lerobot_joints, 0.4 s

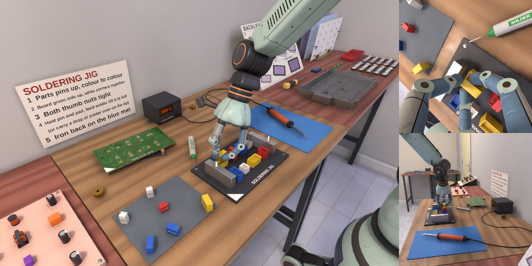R joints 2 5 124 37 45 64, 363 91 877, 3 42 -91, -7 -90 -42, 14, tips 0 -13 146, 14 8 146, -14 7 146. Torso joints 153. Base. Camera 81 491 1269, 55 -62 -56, -76 -65 -2
{"j1.pos": 2.4, "j2.pos": 5.3, "j3.pos": 123.9, "j4.pos": 37.5, "j5.pos": 45.1, "j6.pos": 63.9, "grip.pos": 10, "thumb_x.pos": 0.0, "thumb_y.pos": -13.4, "thumb_z.pos": 145.8, "index_x.pos": 14.4, "index_y.pos": 7.5, "index_z.pos": 145.9, "middle_x.pos": -13.7, "middle_y.pos": 7.1, "middle_z.pos": 146.2, "t1.pos": 153.0, "forward.pos": 0.0, "left.pos": 0.0, "turn_left.pos": 0.0}

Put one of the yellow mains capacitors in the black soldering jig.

{"j1.pos": 2.3, "j2.pos": 6.2, "j3.pos": 124.3, "j4.pos": 38.2, "j5.pos": 43.9, "j6.pos": 62.9, "grip.pos": 0, "thumb_x.pos": 0.0, "thumb_y.pos": -13.8, "thumb_z.pos": 145.8, "index_x.pos": 11.5, "index_y.pos": 6.9, "index_z.pos": 144.7, "middle_x.pos": -10.9, "middle_y.pos": 6.6, "middle_z.pos": 145.0, "t1.pos": 153.0, "forward.pos": -0.3, "left.pos": 0.0, "turn_left.pos": 0.0}
